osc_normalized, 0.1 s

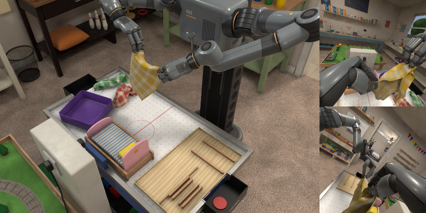R 457 -67 409, 0 35 -94, 18 92 34, 0, tips 15 40 124, 24 56 126, 6 58 125, -13 55 122. L 461 64 343, 0 -76 -65, -100 2 -3, 0, tips 16 -38 124, 24 -50 125, 6 -48 125, -13 -47 121. Base. Camera 1134 753 1070, -50 -52 -69, -70 72 -4

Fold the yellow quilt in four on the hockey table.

[0.000, 0.000, 0.000, 0.000, 0.000, 0.000, 0.21, -0.001, -0.030, -0.004, 0.003, 0.018, -0.003, 0.000, 0.026, 0.000, 0.000, 0.000, 0.000, 0.000, 0.000, 0.000, 0.000, 0.000, 0.000, 1.00, 0.000, 0.000, 0.000, 0.000, 0.000, 0.000, 0.000, 0.000, 0.000, 0.000, 0.000, 0.000, 0.000, 0.000, 0.000]
